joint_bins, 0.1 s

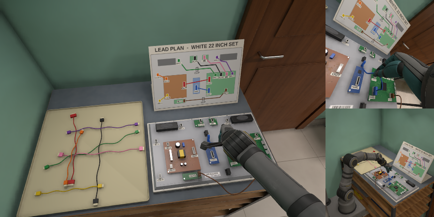R joints -15 11 -4 104 -34 38 58, 533 50 983, 0 0 -100, 91 -40 0, 0, tips 13 36 105, 14 44 106, 5 38 53. Torso joints 503. Base. Camera 255 290 1601, 58 -7 -81, -12 -99 0

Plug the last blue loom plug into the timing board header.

128 128 128 128 128 128 128 0 128 123 129 127 132 130 128 128 129 128 128 128 128
